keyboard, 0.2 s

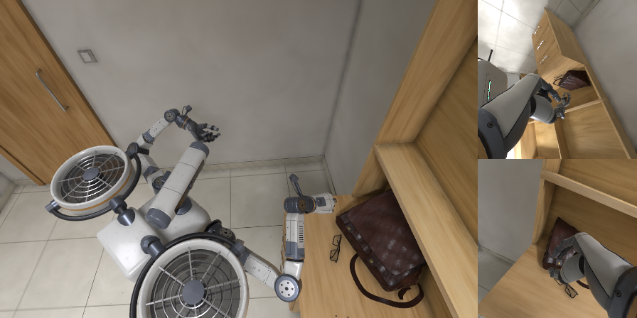R 247 966 552, 16 91 37, 98 -20 8, 23, tips 15 28 124, 23 65 125, 6 66 125, -9 40 66, -21 39 60. L -179 835 864, 94 -21 -28, -14 -96 25, 3, tips 15 -33 124, 16 -59 125, 6 -44 74, -10 -40 66, -21 -39 59. Camera 1226, -7 77 64, 100 9 0

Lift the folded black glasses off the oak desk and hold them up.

R> d12 f26 s27 k3 e8 L> d7 f15 s7 k11 e1 j3 z3
